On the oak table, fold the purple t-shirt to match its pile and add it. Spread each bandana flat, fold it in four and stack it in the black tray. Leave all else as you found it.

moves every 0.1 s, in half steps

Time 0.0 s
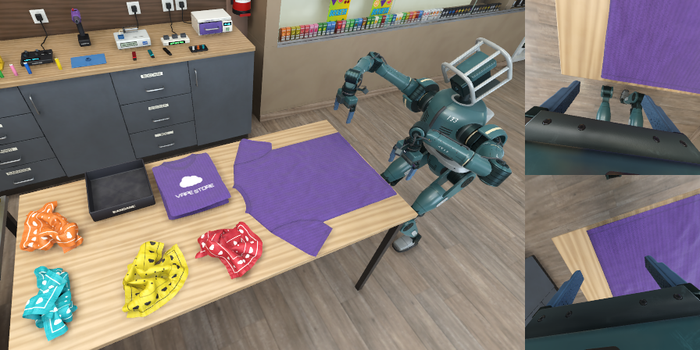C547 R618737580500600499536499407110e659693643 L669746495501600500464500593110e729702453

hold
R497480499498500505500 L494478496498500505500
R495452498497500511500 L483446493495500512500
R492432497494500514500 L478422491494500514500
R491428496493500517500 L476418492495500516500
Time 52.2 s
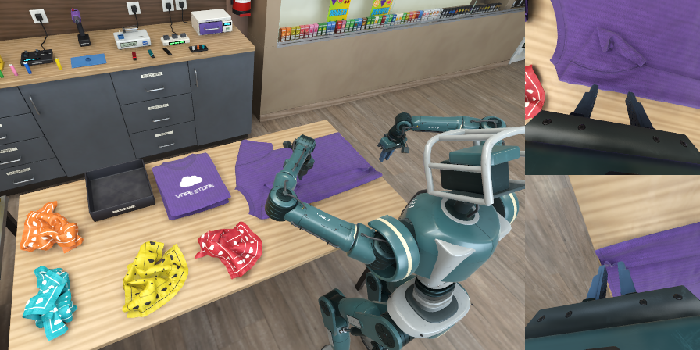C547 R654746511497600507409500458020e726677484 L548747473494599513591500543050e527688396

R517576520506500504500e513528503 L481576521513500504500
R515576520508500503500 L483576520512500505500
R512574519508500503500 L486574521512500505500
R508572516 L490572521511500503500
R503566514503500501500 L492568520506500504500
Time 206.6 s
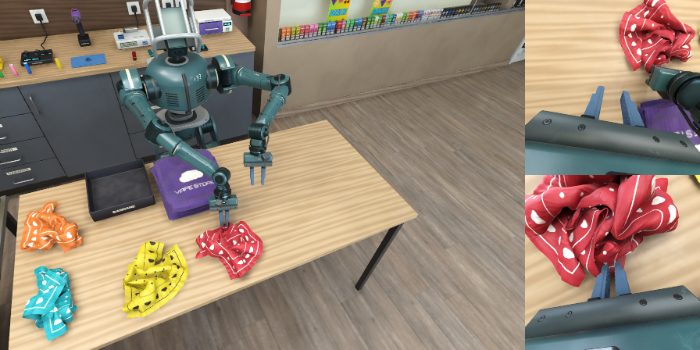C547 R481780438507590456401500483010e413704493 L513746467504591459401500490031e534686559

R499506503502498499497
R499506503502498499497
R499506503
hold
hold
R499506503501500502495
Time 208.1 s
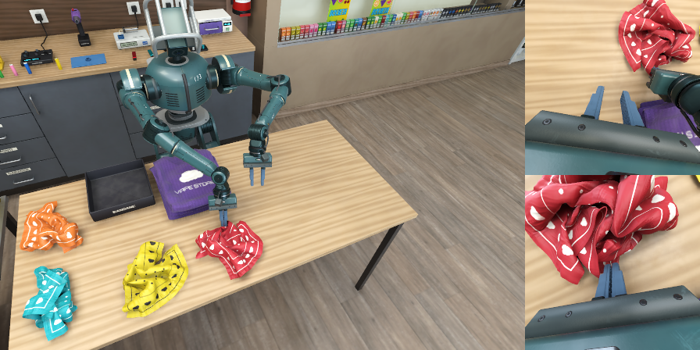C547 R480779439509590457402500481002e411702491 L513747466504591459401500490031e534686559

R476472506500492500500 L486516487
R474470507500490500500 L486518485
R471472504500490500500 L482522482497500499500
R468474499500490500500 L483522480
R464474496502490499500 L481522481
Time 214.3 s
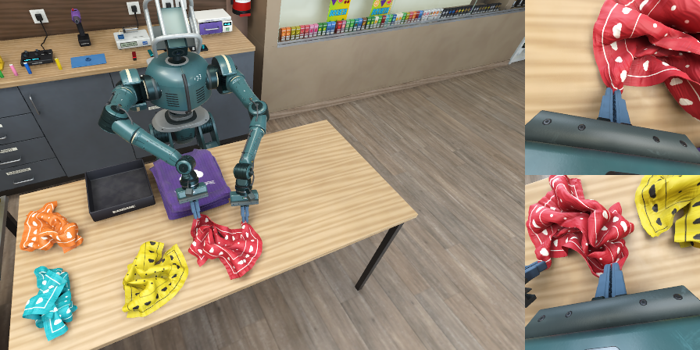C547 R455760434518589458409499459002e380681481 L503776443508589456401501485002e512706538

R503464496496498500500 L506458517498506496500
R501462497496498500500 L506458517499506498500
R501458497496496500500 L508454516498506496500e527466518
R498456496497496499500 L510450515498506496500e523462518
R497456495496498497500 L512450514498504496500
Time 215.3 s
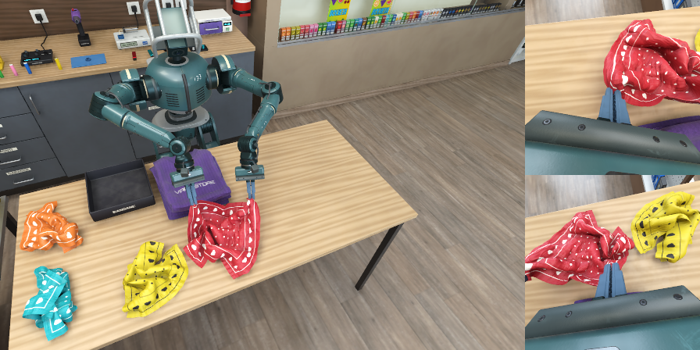C547 R454735432522585452411497455002e374669484 L509748451513586451401510492002e525688548

R493446495495496498500 L522440516497502495500
R493444495495496498500 L522438516496502493500
R493444495495496498500 L521438514496502493500e512466523
R493444495495498498500 L521438514496502493500e509464522
R494444496496498500500 L518436513496502493500e509470522
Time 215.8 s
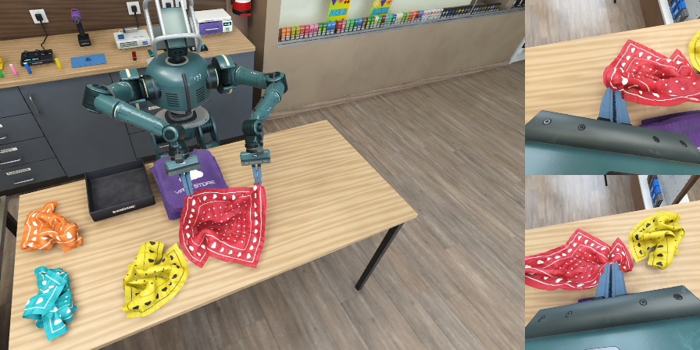C547 R452720430524582448412496452002e369664486 L515731455517583447401515493002e529679555

R495444496496498500500 L517436511496502493500e507472521
R495442496495498498500 L514436511496500493500e503470519
R494444496495498498500 L512436510496500493500e502472517
R494442496495498498500 L509434509496502493500e499472516
R496444497496498500500 L509434509496502493500
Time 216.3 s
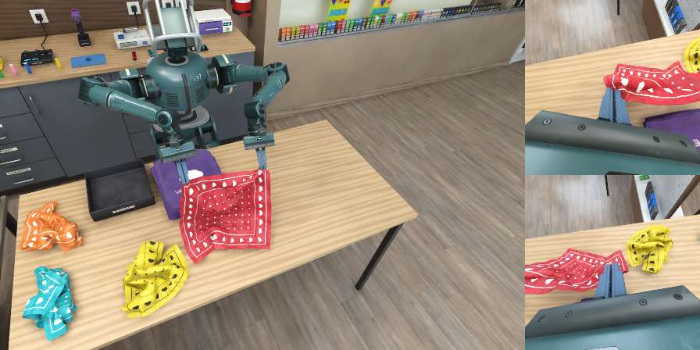C547 R451705429526579445413494451002e366659489 L518713458521580444402521494002e530672560

R496444497496498500500 L508434507495500496500
R496446497495498498500 L508436507495500496500
R494446496495500498500 L508438507497500495500
R495446498496500500500 L508436507497500495500
R496448497496498500500 L505438506495500496500e492474511
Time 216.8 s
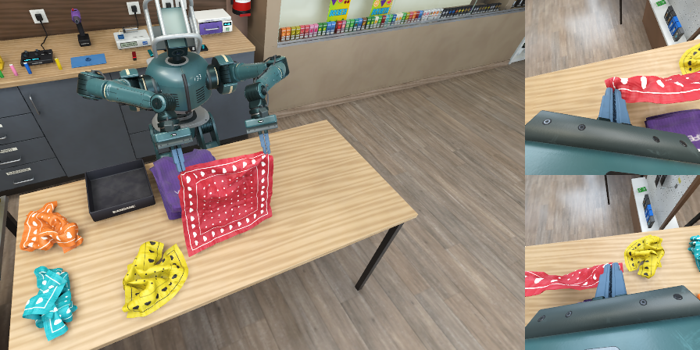C547 R449689429527576441413493450002e366655492 L520696460525577441404525493002e529666563

R496450497495498498500 L505440506495502496500e491474509
R496452497 L505442504497502495500e490478507
R497452499496498500500 L505444504497500495500e488480504
R497454499496498500500 L504446503495500496500e488480504
R496456497497500499500 L502448504495500496500
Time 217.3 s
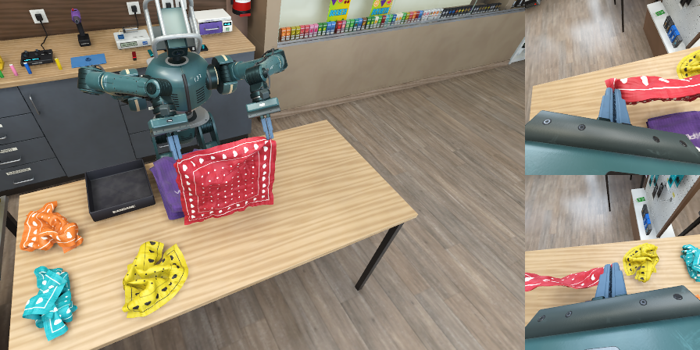C547 R449676428529574439414491449002e366652494 L522680462527574438405529493002e526659565

R496456497496500497500 L502450504498500496500
R497460499 L502452504498500496500
R497464499496498500500 L501454502497500495500
R499464498 L501458502
R499466498497500499500 L501460502498500496500
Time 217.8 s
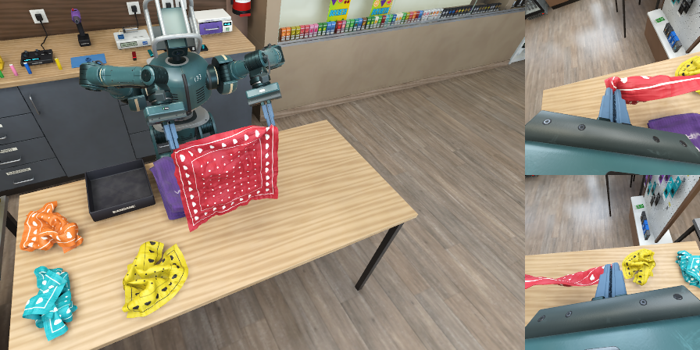C547 R448665428530572437414490449002e368649496 L522667462530572437406532493002e523655564

R497472499497500499500 L501464502496500497500
R497482499 L500478500
hold
hold
hold
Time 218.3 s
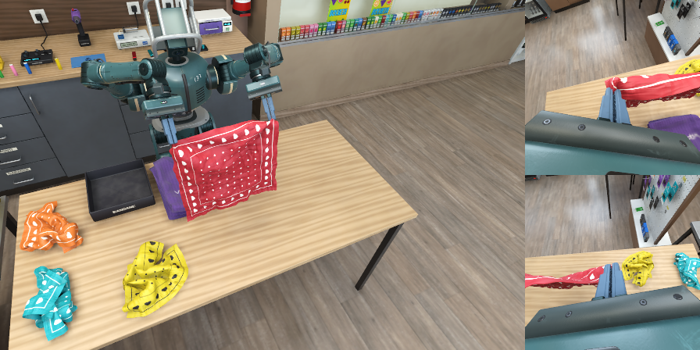C547 R448661427530571436414490449002e369648497 L522662463530570436406533492002e521654564

hold
hold
hold
hold
hold
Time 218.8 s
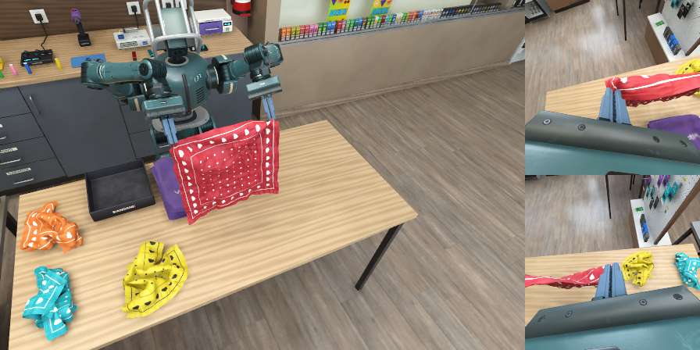C547 R448661427530571436414490449002e369648497 L522662463530570436406533492002e521654564

hold
B500502500
B499505500
B499509500
B499511500
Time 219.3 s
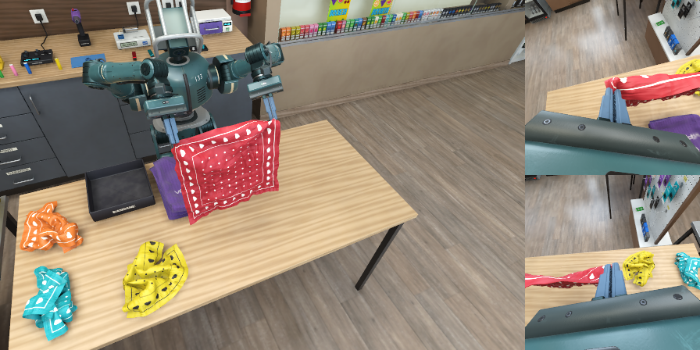C547 R449661428530571436414490449002e371648498 L524662464530570436406533492002e523654565

B499513500
B499516500
B499518500
B498521500
B498523500
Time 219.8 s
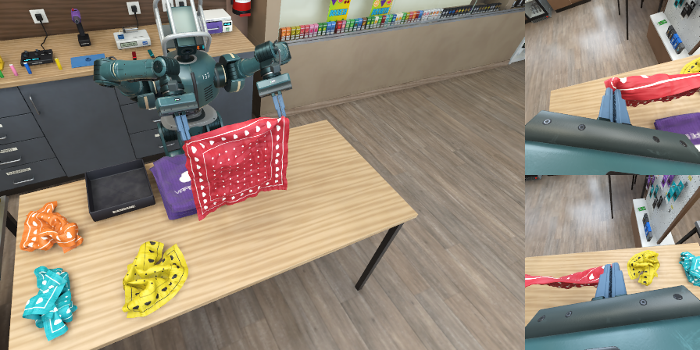C547 R457661433530571436414490449002e378648503 L532662468530570436406533492002e531654570

B498525500
B498527501
B497529501
B497530500
B497532500
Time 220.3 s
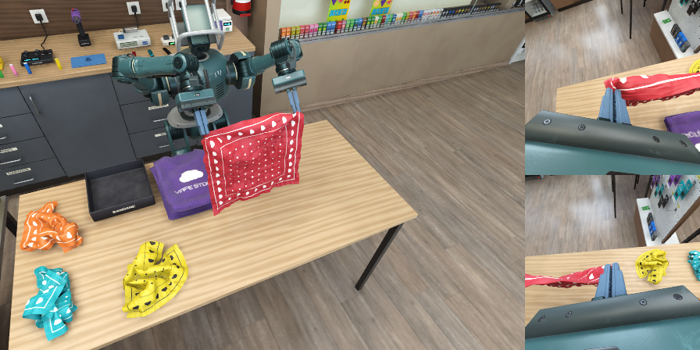C547 R471661441530571436414490449002e392648510 L545662476530570436406533492002e544654577

B498534500
B498535500
B497536500
B497537500
B497538500
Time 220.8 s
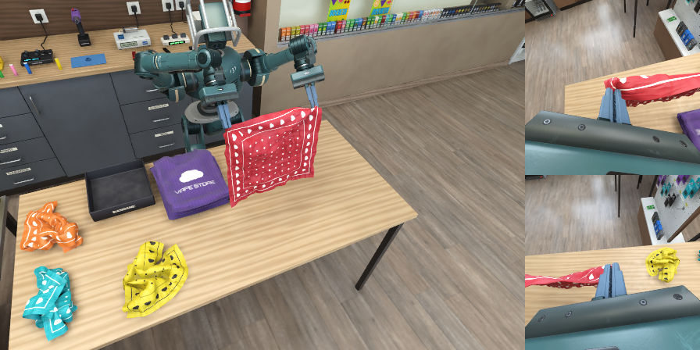C547 R488661450530571436414490449002e409648520 L562662485530570436406533492002e561654587

B497539500
B496539500
B496539501
B497539501
B497540500
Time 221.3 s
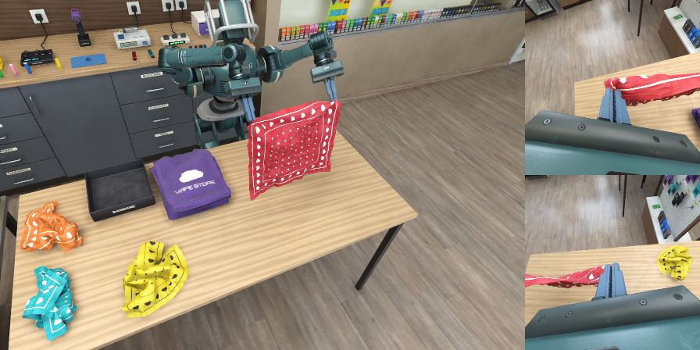C547 R507661461530571436415490449002e428648530 L581662497530570436406533492002e580654598

B497540500
B497539500
B497538500
B497537500
B497536500
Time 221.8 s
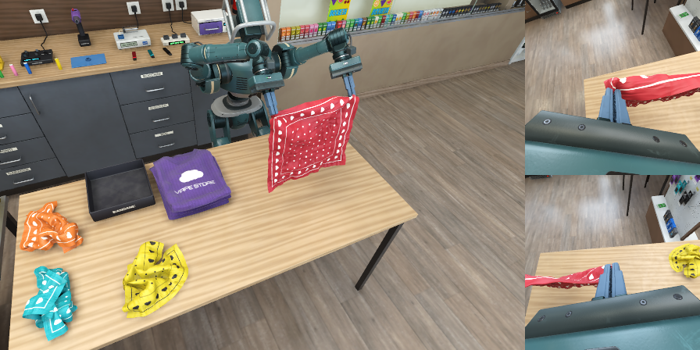C547 R525661472530571436415490449002e446648541 L600662507530570436406533492002e599654608

B497535500
B497534500
B497533501
B497531501
B498529500
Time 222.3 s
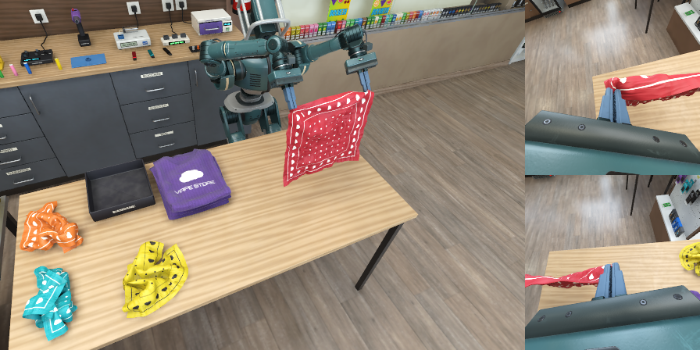C547 R542661481530571436415490449002e462648550 L616662517531570436406533492002e615654618

B498527500
B498526500
B498524500
B498521500
B498518500
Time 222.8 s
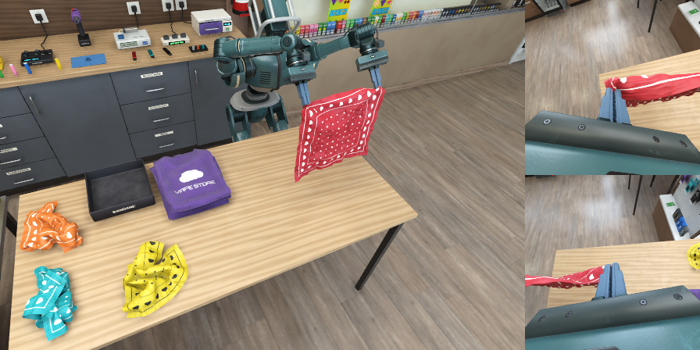C547 R554661488530571436415490449002e474648557 L628662523530570436406533492002e627654625

B499516500
B499514500
B499512500
B499509500
B500506500
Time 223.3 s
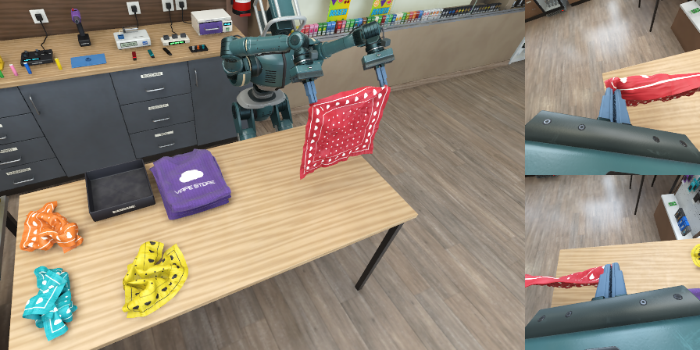C547 R560661491530571436415490449002e481648561 L634662527530570436406533492002e633654628

B500503500
hold
hold
hold
hold
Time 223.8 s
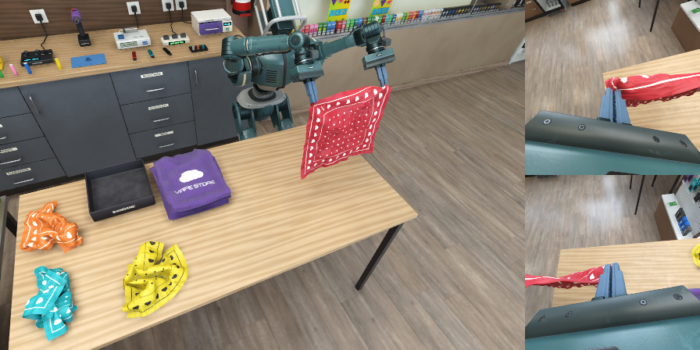C547 R560661492530571436415490449002e481648561 L635662527531570436406533492002e634654629

hold
hold
hold
hold
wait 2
R502514495 L503514489
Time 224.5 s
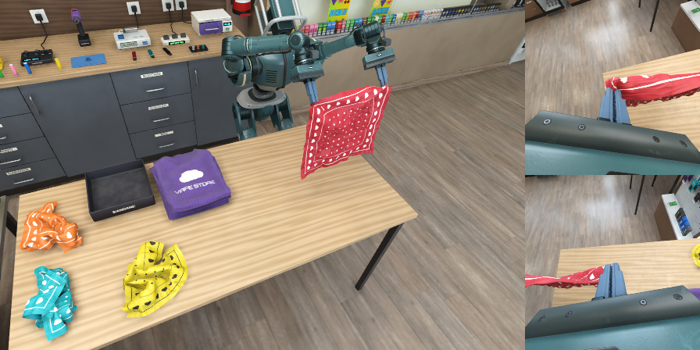C547 R560661492530571436415490449002e481648561 L635662527531570436406533492002e634654629

R505530488 L508528480
R506540486 L508536476
R503540487 L505538479
R501540493 L502538483
R502542495 L504540487500502500500
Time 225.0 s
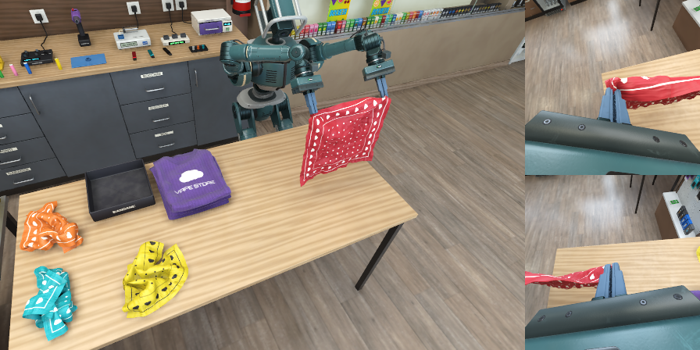C547 R561672489530571436415490449002e480652558 L636672521531570436406533492002e635658625

R503544496 L504542491
R499546498 L504544494
R497548504503500501500 L500546500504502498500e511510503
R496550509505500502500 L495550507506502499500e510508506
R494550514506500504500 L494550514507502501500
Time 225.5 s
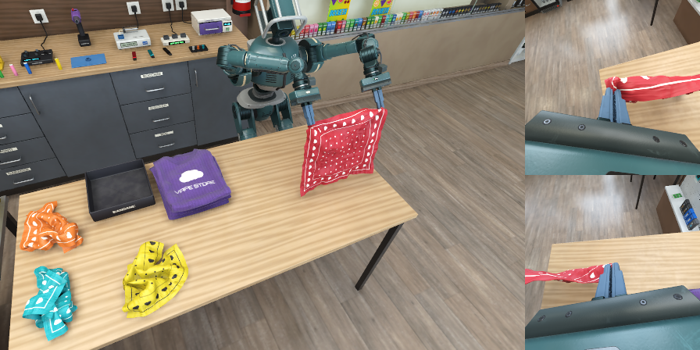C547 R561685490530573438415491449002e477655556 L636685521530572438406534494002e638662626

R490550521506500504500 L492550520507502501500
R489546526506500504500 L490546523507502501500
R484542531506500504500 L486544530508502503500
R483540538509500504500e478496505 L483540536508502503500
R480538544509500504500 L482538543508502503500
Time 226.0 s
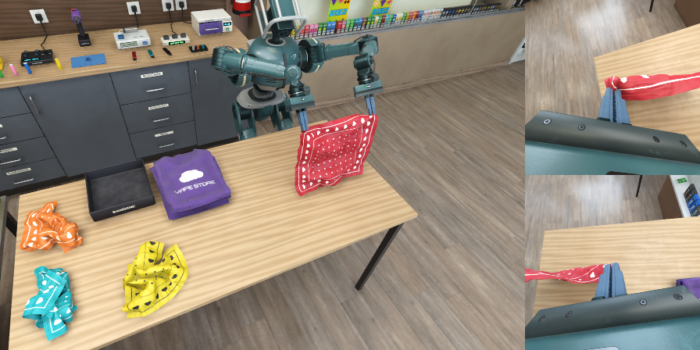C547 R557697498527577443415491448002e472656555 L632697529527577442405532498002e643666630

R479538547509500504500 L479538547510502502500
R477538548508500503500 L477540548510502502500e515502524
R477540548508500503500 L479542547508502503500e515502524
R479542547509500504500 L479542547508502503500
R481544546510500506500 L479544547511502503500
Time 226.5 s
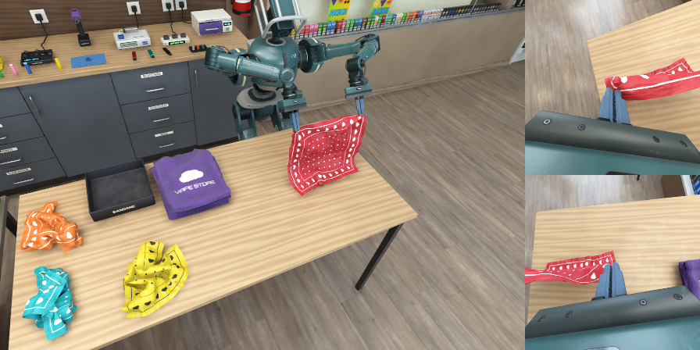C547 R551708511524582449415492448002e465657556 L626709542524582448405530503002e648667636

R480546544510500506500 L481546546512502505500
R478546545512498505500 L480544544511502503500
R478544545511500503500 L478544545511502503500
R478546545509500504500 L479546547511500503500
R481546546510500506500e489504501 L481548546511500503500e509506513
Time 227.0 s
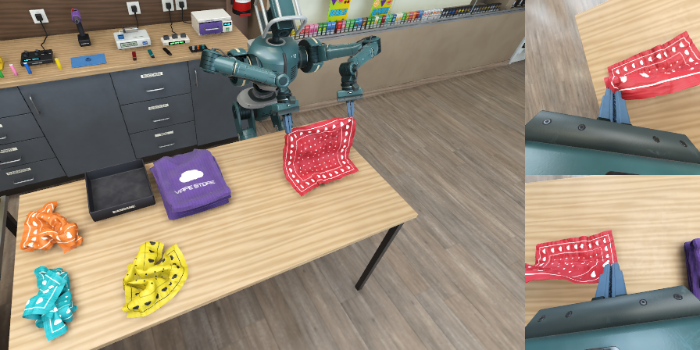C547 R545721523520588456415493447002e460660556 L621721555521587456404526506002e651671640

R481546546512500505500e492502502 L480548544512502505500
R480544544512500505500 L478546545512502505500
R478546545512500505500 L479546547512502505500
R478546545512500505500 L481546546512502505500
R480546544512498505500 L480546544513502504500
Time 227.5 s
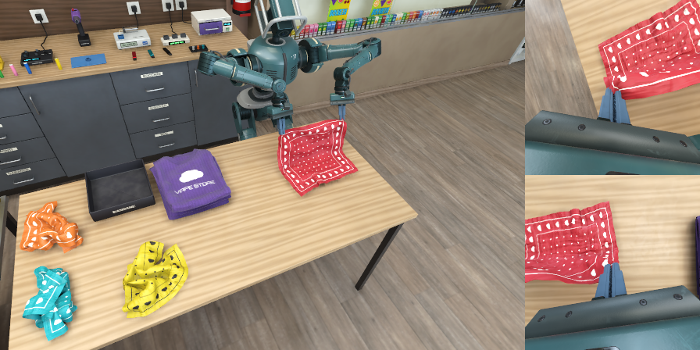C547 R539733536516593466416495447002e458662555 L615734568516593466403521510002e654674643

R480546544512498505500 L480546544513502504500
R480546544512500505500 L480546544512502505500
R480544544512500505500 L480546544512502505500e504510503
R481544541512500505500 L481544541512502505500
R481544541512500505500 L480544540512500505500
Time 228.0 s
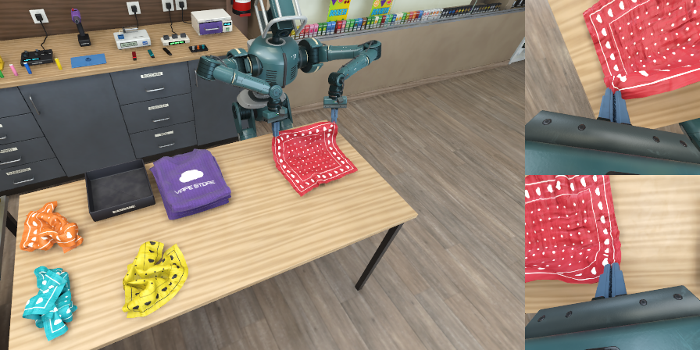C547 R534746547511597476416497446002e457666553 L609746579511596476402515514002e655678644

R481544541512500505500e508508494 L480544540512502505500
R483542540510500506500 L483542540512502505500
R482540539510500506500 L483542540512502505500
R482540539511500503500e499530489 L482540539509502504500
R483540536511500503500e493540486 L483538536509502504500
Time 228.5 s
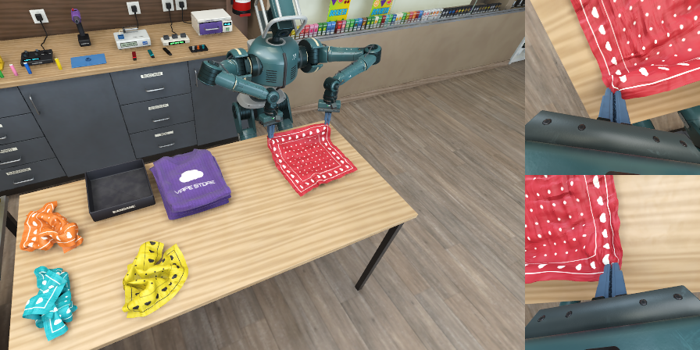C547 R529757559507599486416498446002e458670551 L604758590507599486402509517002e656683644

R484538535509500504500e500536487 L484538535509502504500
R484536535506500504500 L484538535509502504500
R483536533506498504500 L484536535508502503500
R485534532509498504500e502530490 L485534532508502503500
R487534531508500503500e499540489 L484534531506502504500
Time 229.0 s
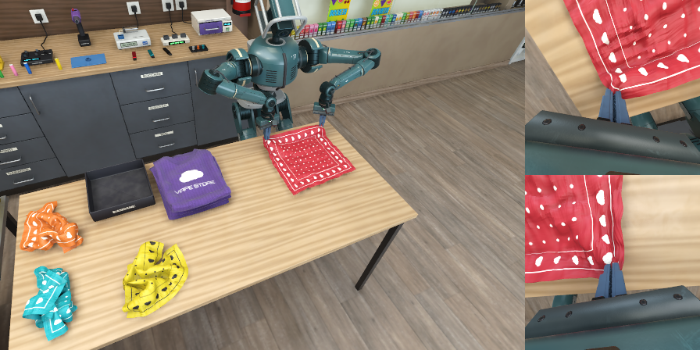C547 R525767568503600494416499445002e459679548 L600768600503600493402505519002e657688642

R486532530506500504500e497534490 L486534530506502504500
R485530528506500504500e504524494 L488530529506502504500
R487530527505500502500 L487528527506502504500
R489528526505500502500 L488528524506504504500e498510492
R488526524e500532496 L488528524
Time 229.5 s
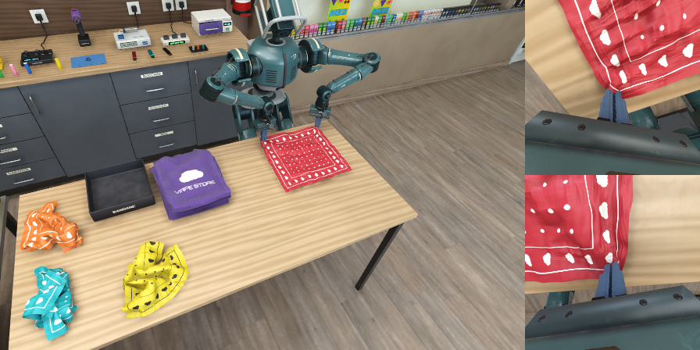C547 R521776575501600499416500445002e460686546 L596776607501600499402501521002e657692641

R489524522504500503500e495538496 L489524522503504501500
R494514514e496526497 L493514513503502501500
R499504503
hold
hold
R500500500
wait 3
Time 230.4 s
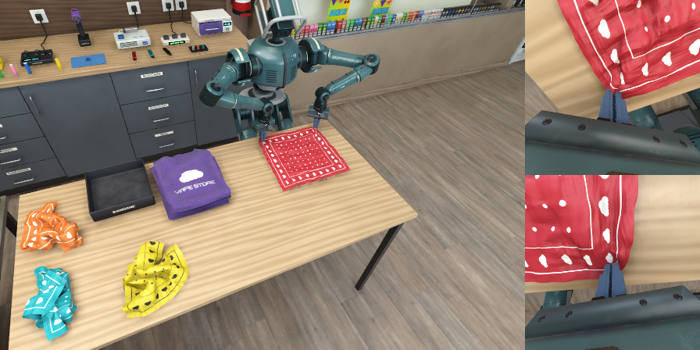C547 R520778578500600500416500446002e459692545 L595779609500600500402500522002e656694640

L503500501
hold
L500500500
hold
R500500500500500500520 L500500500500500500520
L500500500
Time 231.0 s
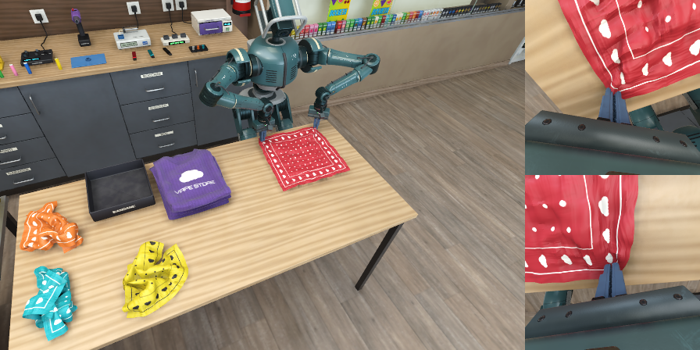C547 R520778578500600500416500446005e459692545 L596779609500600500402500522004e657694640

hold
hold
hold
hold
R501490497 L500492500
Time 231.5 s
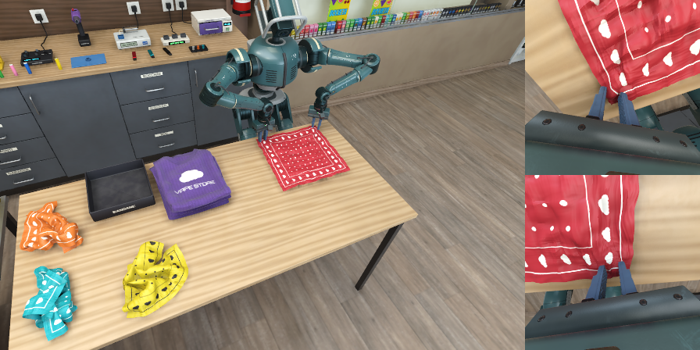C547 R520778578500600500416500446022e459692545 L595779609500600500402500522022e657694640

R502472495 L501480497
R503462492500496500500 L502470495
R506462490500490500500 L504468494
R508464485500484500500 L504468491500506500500
R507466478500478500500 L507468487500514500500
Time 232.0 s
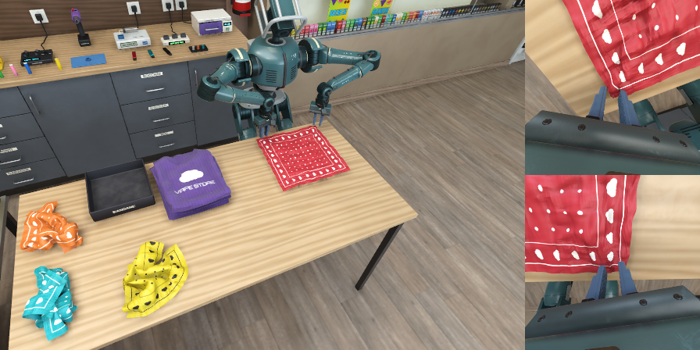C547 R521768574500600500421500438022e457686547 L596771608500600500403500525022e657690642

R509468473500472500500 L510468479500520500500
R510468468500468500500 L511466474500522500500
R512468462500468500500 L513466469500522500500
R513470460500466500500e496482506 L515466463500524500500
R513472455500464500500e498482505 L516468460500526500500
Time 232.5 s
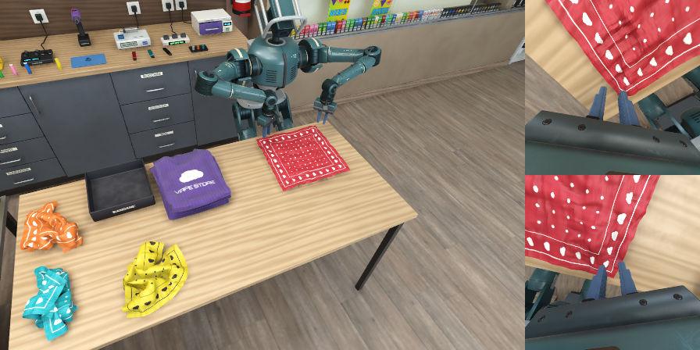C547 R524760564500600500444500417022e454681549 L600761599499600500411500546022e657685643

R512476453501464502500 L517470458501526497500
R511480456500464500500 L518474457499526498500
R511486461500462500500 L517478458500526500500
R510488463500462500500 L514484461500526500500e490488485
R509490464500464500500 L512488462500528500500
